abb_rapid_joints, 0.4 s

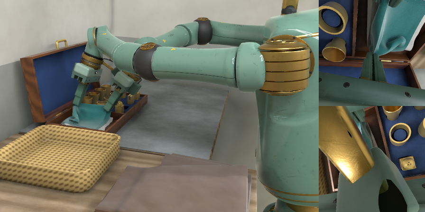R joints 108 7 -101 85 -135 74 -118, 616 64 61, 48 21 -85, 12 -98 -18, 10. L joints 97 -3 -70 37 86 -111 -101, 719 83 67, 26 20 -94, -13 98 17, 2. Torso joints 199. Base. Camera 64 1033 411, 35 -89 -29, -92 -38 5
T_ROB_R: MoveAbsJ [107.9,6.9,-100.7,85.1,-135.4,74.2,-118.1], vmax, fine, tool0;
T_ROB_R: g_MoveTo 9.9;
T_ROB_L: MoveAbsJ [97.3,-3.2,-69.9,37.3,86.3,-110.9,-100.8], vmax, fine, tool0;
T_ROB_L: g_MoveTo 1.8;
Set_torso [199.0];
Set_base [0.0,0.0,0.0];

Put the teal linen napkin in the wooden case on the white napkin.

T_ROB_R: MoveAbsJ [106.6,7.9,-101.5,85.9,-137.0,72.5,-117.3], vmax, fine, tool0;
T_ROB_R: g_MoveTo 5.6;
T_ROB_L: MoveAbsJ [95.7,-3.9,-70.8,36.2,83.9,-107.8,-101.0], vmax, fine, tool0;
T_ROB_L: g_MoveTo 0.0;
Set_base [0.1,0.1,0.0];
